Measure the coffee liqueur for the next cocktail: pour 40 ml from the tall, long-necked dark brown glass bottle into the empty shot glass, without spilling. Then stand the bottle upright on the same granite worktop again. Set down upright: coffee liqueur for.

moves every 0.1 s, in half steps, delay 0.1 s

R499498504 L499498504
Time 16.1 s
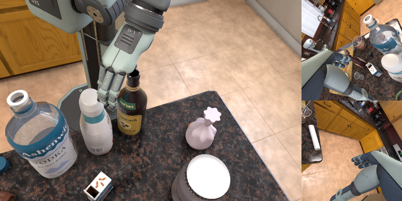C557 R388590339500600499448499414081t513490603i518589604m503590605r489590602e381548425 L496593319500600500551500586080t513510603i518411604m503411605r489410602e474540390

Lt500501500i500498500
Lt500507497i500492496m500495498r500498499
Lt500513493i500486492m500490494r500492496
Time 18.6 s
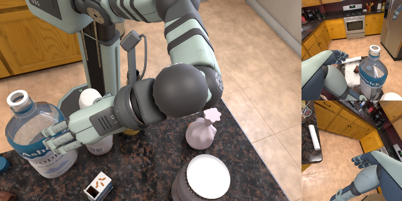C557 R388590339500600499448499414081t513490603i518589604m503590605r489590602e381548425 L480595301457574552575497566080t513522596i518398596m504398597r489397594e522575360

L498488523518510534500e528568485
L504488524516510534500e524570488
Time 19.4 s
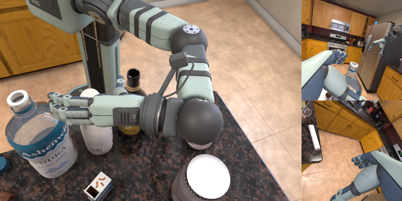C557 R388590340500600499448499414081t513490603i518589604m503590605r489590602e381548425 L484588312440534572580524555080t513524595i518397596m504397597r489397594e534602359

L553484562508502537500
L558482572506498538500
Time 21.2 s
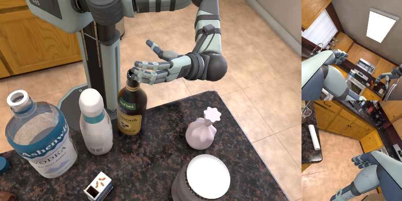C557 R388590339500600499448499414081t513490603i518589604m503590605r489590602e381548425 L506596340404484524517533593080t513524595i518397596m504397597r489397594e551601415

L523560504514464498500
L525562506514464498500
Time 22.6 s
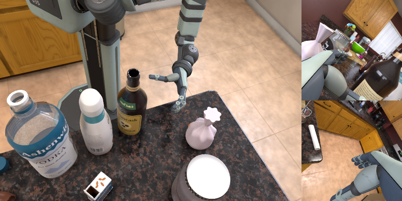C557 R388590340500600499448499414081t513490603i518589604m503590605r489590602e381548425 L523644351415500447447500585080t513524595i518397596m504397597r489397594e547590425

hold
hold
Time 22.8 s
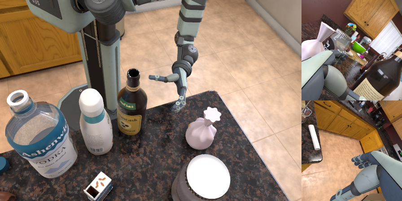C557 R388590340500600499448499414081t513490603i518589604m503590605r489590602e381548425 L522645350415500447447500585080t513524595i518397596m504397597r489397594e547591425

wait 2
L501496504
L499496504
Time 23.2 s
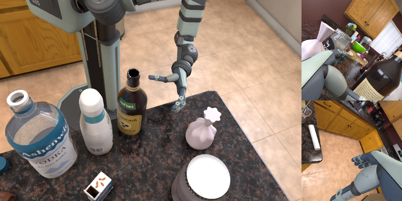C557 R388590340500600499448499414081t513490603i518589604m503590605r489590602e381548425 L522645350415500447447500585080t513524595i518397596m504397597r489397594e547591425

hold
hold
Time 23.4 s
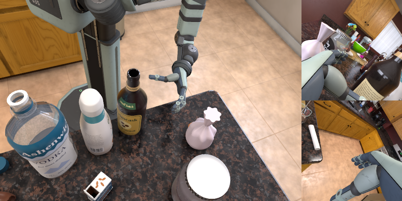C557 R388590340500600499448499414081t513490603i518589604m503590605r489590602e381548425 L523644351415500447447500585080t513524595i518397596m504397597r489397594e547590425

hold
L493502497t500498502i500502502m500502502r500502501
L485506492t500497502i500501501m500501501
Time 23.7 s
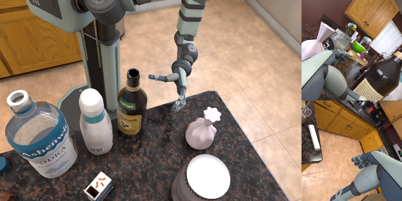C557 R388590340500600499448499414081t513490603i518589604m503590605r489590602e381548425 L522644351415500447447500585080t513524595i518397596m504397597r489397594e547590425

L471512484t500499501m500502501
L460516476t500498500i500503501m500502500
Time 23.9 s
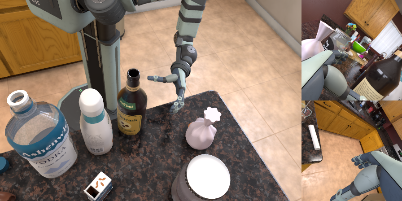C557 R388590340500600499448499414081t513490603i518589604m503590605r489590602e381548425 L521645350415500447447500585080t513522597i517398597m504398598r489398595e547591424

L453520471t500500499i500501501m500501500
L450520470t500501500
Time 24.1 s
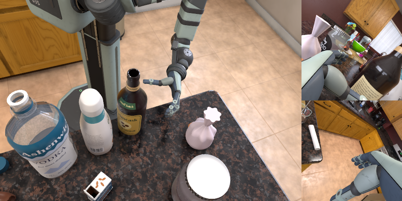C557 R388590340500600499448499414081t513490603i518589604m503590605r489590602e381548425 L517647347415500447447500585080t513521597i517399597m504399598r489398595e548593422

L450518470t500501500
L453516473
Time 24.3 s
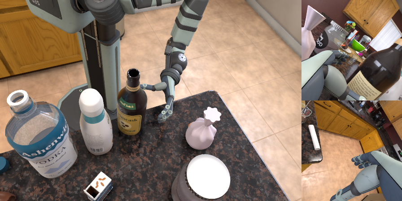C557 R388590340500600499448499414081t513490603i518589604m503590605r489590602e381548425 L514648345415500447447500585080t513521597i517400598m504400598r489398595e550596419

L458514478
L467510481t500498501i500504502m500501501r500502501
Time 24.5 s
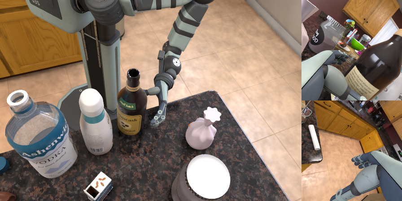C557 R388590339500600499448499414081t513490603i518589604m503590605r489590602e381548425 L507651340415500447447500585080t513522597i517399598m504400598r489398595e551600415

L476506488t500495503i500507504m500504503r500505503
L485504494r500505503
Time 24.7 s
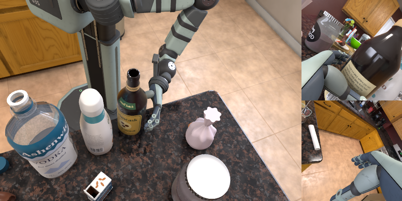C557 R388590339500600499448499414081t513490603i518589604m503590605r489590602e381548425 L504652339415500447447500585080t513522597i517400598m504400598r489398595e552602413

Li500505503m500505503r500504503
Li500505503m500505503r500504503
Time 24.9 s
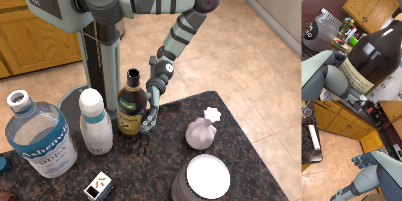C557 R388590339500600499448499414081t513490603i518589604m503590605r489590602e381548425 L502653337415500447447500585080t513518599i517405601m504403601r490402598e552604412

Lt500503499i500505503m500505503r500504503
Lt500504498i500506503m500505503r500506503
